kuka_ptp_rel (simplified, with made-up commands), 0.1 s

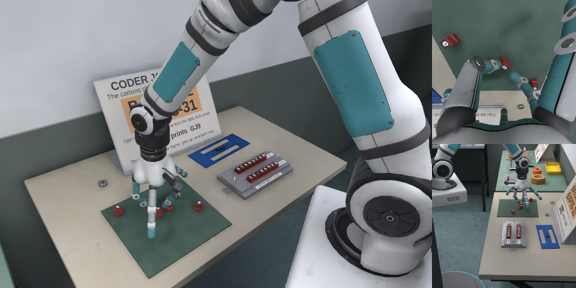R joints 4 29 116 0 35 -16, 527 -36 45, 0 0 -100, 98 19 0, 91, tips 0 -23 147, 112 -36 129, 12 16 147, -69 95 129, -112 -36 129. Torso joints 701. Camera 174 427 604, 33 -77 -55, -90 -43 6

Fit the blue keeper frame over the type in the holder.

PTP_REL {A1 0.12, A2 0.47, A3 0.01, A4 0.00, A5 -0.47, A6 -0.12}
GRIP(90.7)
